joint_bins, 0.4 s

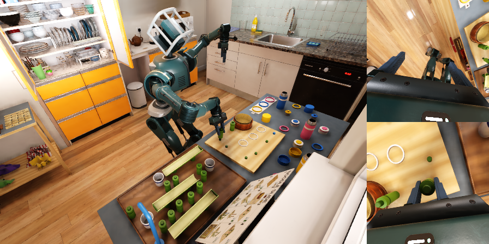R joints 88 36 -111 117 -122 82 -60, 430 -159 91, 32 -20 -93, -53 -85 -1, 31. L joints 147 80 -111 119 -63 115 -116, 302 359 388, 1 0 -100, 34 -94 1, 110. Torso joints 366. Base. Camera 596 -1062 896, -34 71 -62, 92 38 -6

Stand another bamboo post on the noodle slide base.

121 126 124 124 120 124 130 56 128 128 128 128 128 128 128 255 128 128 128 128
